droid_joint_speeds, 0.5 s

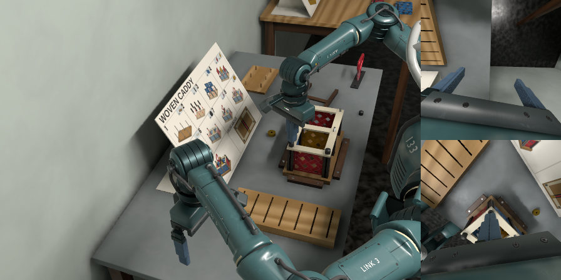R joints 111 24 -104 99 -71 83 0, 436 -60 136, 0 0 -100, 95 -32 -1, 0. L joints 130 70 -113 98 105 -103 27, 418 398 214, 0 0 -100, 0 100 0, 110. Torso joints 280. Base. Camera 31 855 954, 46 -62 -63, -83 -55 -8

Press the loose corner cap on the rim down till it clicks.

[-0.02, 0.00, -0.01, 0.01, -0.02, -0.02, 0.01, 1.00, 0.00, 0.00, 0.00, 0.00, 0.00, 0.00, 0.00, 0.00, 0.000, 0.000, 0.000, 0.000]
